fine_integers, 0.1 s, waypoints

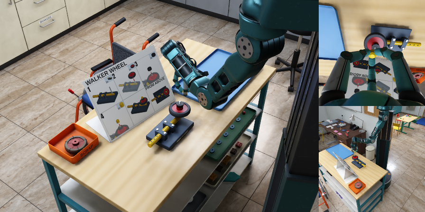R 328 -351 194, 0 -1 -100, 77 64 -1, 13, tips 0 -14 151, 13 8 152, -14 8 152. Base. Camera 162 941 1201, 16 -75 -64, -98 -20 -2
32771,-35084,19407,13305,28421,-130,1323,0,-1356,15146,1344,776,15162,-1357,784,15199,0,0,0

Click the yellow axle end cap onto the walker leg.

34693,-34319,18076,14307,28005,-49,939,0,644,13954,-1386,-783,13144,1388,-785,13167,1,0,-2
